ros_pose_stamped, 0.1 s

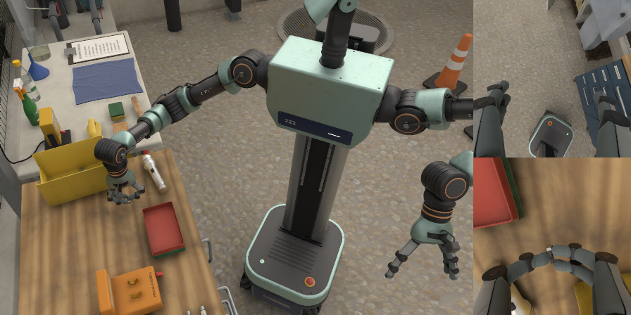R 456 -500 897, -1 0 -100, 61 -79 -1, 3, tips 0 -12 129, 12 8 130, -12 9 130. L 434 369 1093, 41 15 -90, 49 -87 8, 126, tips 0 75 145, 12 -74 147, -12 -74 147. Camera 999 166 1948, -61 -30 -74, -43 90 -1
right_pose: {position: {x: 0.4561, y: -0.5003, z: 0.8974}, orientation: {x: -0.947, y: -0.321, z: 0.003, w: 0.002}}
right_gripper: {position: 0.0034}
right_thumb: {thumb_x: 0.0000, thumb_y: -0.0119, thumb_z: 0.1290}
right_index: {index_x: 0.0115, index_y: 0.0078, index_z: 0.1302}
right_middle: {middle_x: -0.0115, middle_y: 0.0094, middle_z: 0.1298}
left_pose: {position: {x: 0.4335, y: 0.3688, z: 1.0933}, orientation: {x: -0.941, y: -0.253, z: -0.224, w: 0.019}}
left_gripper: {position: 0.1261}
left_thumb: {thumb_x: 0.0000, thumb_y: 0.0752, thumb_z: 0.1454}
left_index: {index_x: 0.0115, index_y: -0.0741, index_z: 0.1465}
left_middle: {middle_x: -0.0115, middle_y: -0.0741, middle_z: 0.1465}

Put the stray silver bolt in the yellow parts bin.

right_pose: {position: {x: 0.4582, y: -0.5086, z: 0.9275}, orientation: {x: -0.969, y: -0.246, z: -0.018, w: 0.014}}
right_gripper: {position: 0.0000}
right_thumb: {thumb_x: 0.0000, thumb_y: -0.0071, thumb_z: 0.1270}
right_index: {index_x: 0.0115, index_y: 0.0028, index_z: 0.1282}
right_middle: {middle_x: -0.0115, middle_y: 0.0054, middle_z: 0.1278}
left_pose: {position: {x: 0.4331, y: 0.3686, z: 1.0934}, orientation: {x: -0.941, y: -0.253, z: -0.225, w: 0.019}}
